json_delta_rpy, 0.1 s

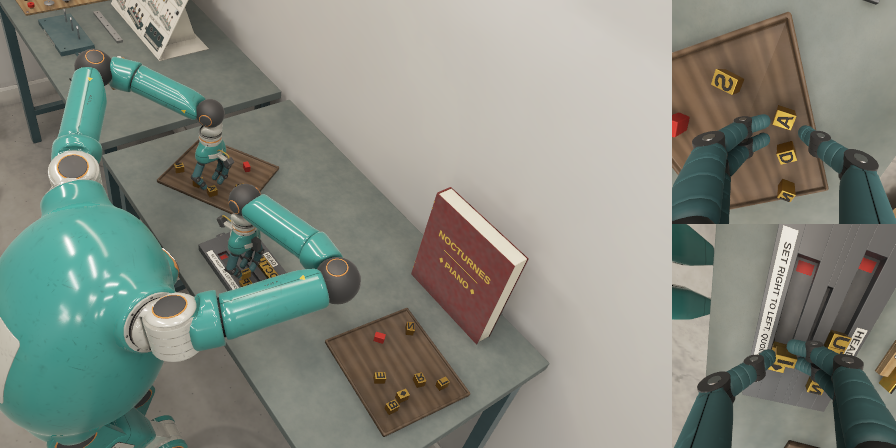R 354 -34 65, 1 -1 -100, 95 30 0, 15, tips 0 -17 145, 12 11 145, -12 19 147. L 449 295 50, 0 1 -100, -99 -17 0, 30, tips 0 24 145, 12 -23 146, -12 -23 147. Base. Camera -229 -929 1336, 49 51 -71, 79 -59 12

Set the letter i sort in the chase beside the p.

{"right": {"position": {"x": -0.4, "y": 2.5, "z": -0.5}, "grip": 0.00}, "left": {"grip": 0.25}}
